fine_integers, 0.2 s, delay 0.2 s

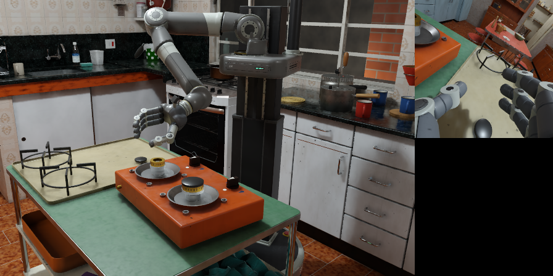R 576 -169 125, 88 -30 -37, -14 -90 41, 58, tips 0 -42 175, 30 40 178, 0 39 178, -30 40 178. Base. Camera 1651 640 545, -84 -44 -31, -47 88 1
57578,-16911,12461,22902,1394,14403,5794,0,-4193,17534,3034,3961,17795,0,3931,17793,-3034,3987,17815,0,0,0

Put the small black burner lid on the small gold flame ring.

54459,-21130,8261,22769,937,14193,5843,0,-4235,17540,3034,3916,17728,0,3902,17745,-3034,3978,17822,0,0,0
